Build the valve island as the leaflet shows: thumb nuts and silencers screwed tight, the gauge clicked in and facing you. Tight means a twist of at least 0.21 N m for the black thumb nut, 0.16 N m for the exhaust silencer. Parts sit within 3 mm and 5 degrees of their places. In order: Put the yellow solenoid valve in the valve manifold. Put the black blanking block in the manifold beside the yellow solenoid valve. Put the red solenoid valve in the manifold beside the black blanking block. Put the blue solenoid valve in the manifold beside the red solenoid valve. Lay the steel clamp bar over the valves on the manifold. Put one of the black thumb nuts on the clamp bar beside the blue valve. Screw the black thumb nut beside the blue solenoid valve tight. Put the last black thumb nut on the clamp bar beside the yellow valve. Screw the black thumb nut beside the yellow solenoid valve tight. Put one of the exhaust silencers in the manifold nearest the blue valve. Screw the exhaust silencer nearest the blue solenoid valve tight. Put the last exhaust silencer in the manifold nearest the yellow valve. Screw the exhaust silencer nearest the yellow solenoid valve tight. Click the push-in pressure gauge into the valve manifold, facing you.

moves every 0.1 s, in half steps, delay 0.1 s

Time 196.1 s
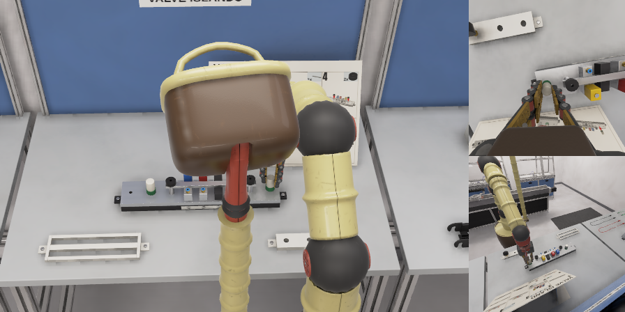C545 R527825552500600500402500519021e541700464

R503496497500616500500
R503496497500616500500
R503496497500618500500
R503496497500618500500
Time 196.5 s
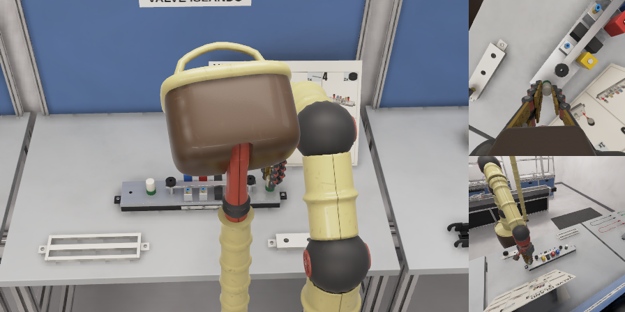C545 R527825552500600501440500580021e541700464

R503496497500618500500
R501496498500618500500
R501496498500618500500
R501496498499616502500
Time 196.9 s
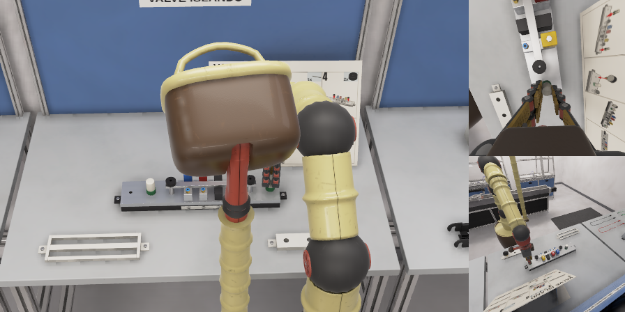C545 R527825552501600500530499596021e541700464

R501496498499616502500
R501496498500618500500
R501496498500618500500
R501496498502618501500
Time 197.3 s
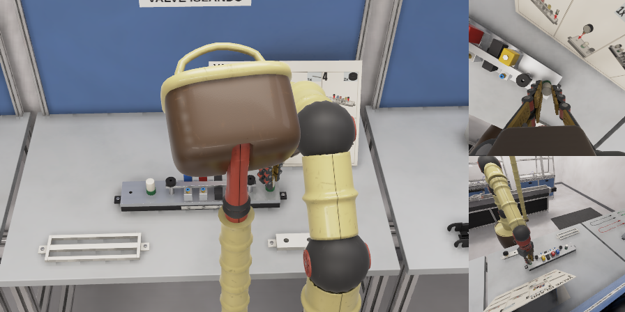C545 R527825552501600500591499542021e541700464

R503496500502618501500
R503496500500618500500
R503496500500616500500
R503496500502616501500
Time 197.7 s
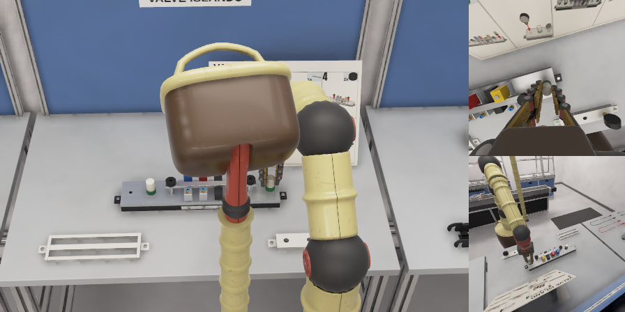C545 R527825552500600499592499461021e541700465

R503496500500618500500
R503496500500618500500
R503496500500618500500
R503496500500618500500
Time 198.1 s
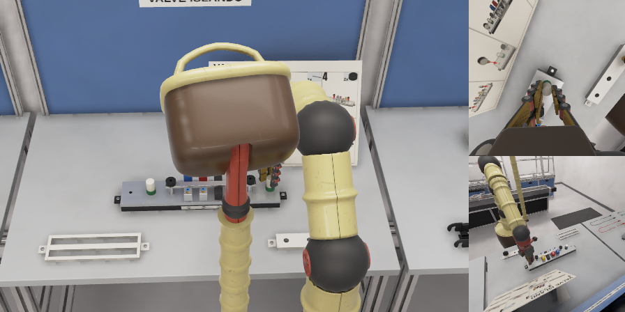C545 R526825552500600499533499405021e541700465

R504496498500618500500
R504496498500610500514
R504496498500570500507
R504496498500528500500
